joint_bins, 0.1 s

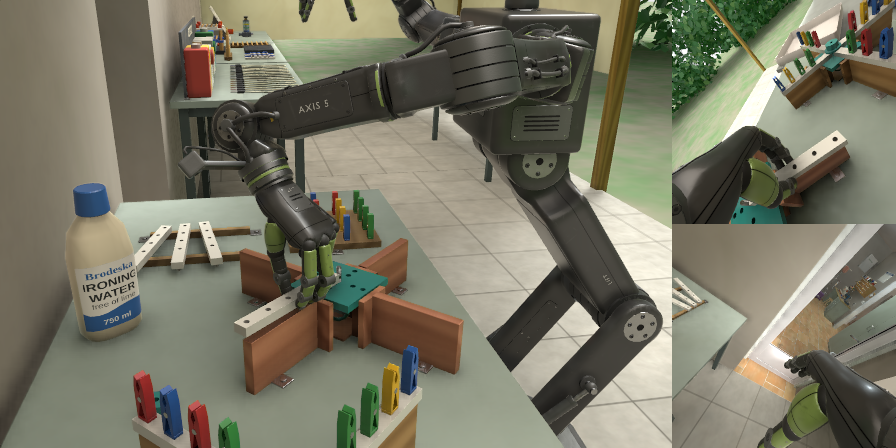R joints 102 81 -49 114 -87 106 -148, 353 -382 383, 0 0 -100, 100 0 0, 96, tips 15 -12 123, 21 106 124, 4 106 125, -13 107 122, -28 104 102. L joints 101 53 -118 77 85 -107 157, 453 473 96, 2 2 -100, 73 -69 0, 15, tips 16 -31 124, 24 -62 126, 6 -61 125, -10 -43 56, -22 -42 51. Torso joints 429. Base. Camera 456 1151 464, -7 -92 -38, -100 8 0

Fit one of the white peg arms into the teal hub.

128 128 128 128 128 128 128 255 128 128 128 128 128 128 128 128 128 128 128 128 128 128 128 127 128 128 128 128 129 128 1 128 128 128 128 128 128 128 128 128 128 128 128 128 128 128 128 128 128 128
